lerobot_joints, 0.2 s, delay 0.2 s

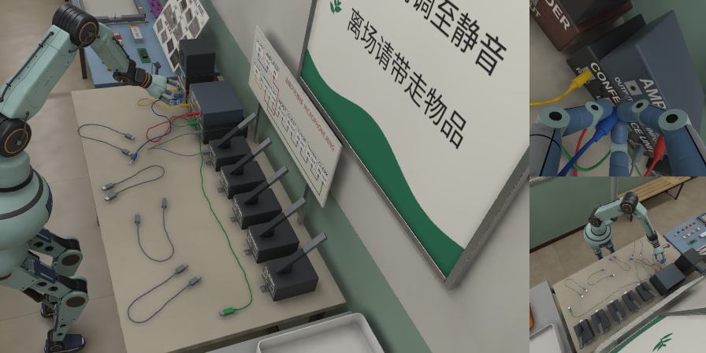R joints -38 40 101 64 -37 21, 580 323 112, 81 1 -58, 29 -87 39, 9, tips 0 -15 146, 7 4 144, -12 9 147. Torso joints 258. Base. Camera 128 -1348 1358, 34 64 -69, 93 -36 13
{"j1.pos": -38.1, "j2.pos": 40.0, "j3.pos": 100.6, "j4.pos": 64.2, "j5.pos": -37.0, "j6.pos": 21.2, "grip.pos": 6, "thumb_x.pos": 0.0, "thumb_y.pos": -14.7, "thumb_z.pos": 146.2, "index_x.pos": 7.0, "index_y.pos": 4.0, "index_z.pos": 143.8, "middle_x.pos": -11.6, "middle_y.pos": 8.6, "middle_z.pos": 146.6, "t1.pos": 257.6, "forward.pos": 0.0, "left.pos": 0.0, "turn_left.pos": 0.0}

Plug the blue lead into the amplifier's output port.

{"j1.pos": -37.3, "j2.pos": 41.4, "j3.pos": 97.3, "j4.pos": 66.0, "j5.pos": -36.3, "j6.pos": 18.0, "grip.pos": 0, "thumb_x.pos": 0.0, "thumb_y.pos": -10.9, "thumb_z.pos": 144.4, "index_x.pos": 7.7, "index_y.pos": 4.7, "index_z.pos": 144.8, "middle_x.pos": -8.4, "middle_y.pos": 3.9, "middle_z.pos": 144.5, "t1.pos": 257.6, "forward.pos": 0.0, "left.pos": 0.0, "turn_left.pos": 0.0}
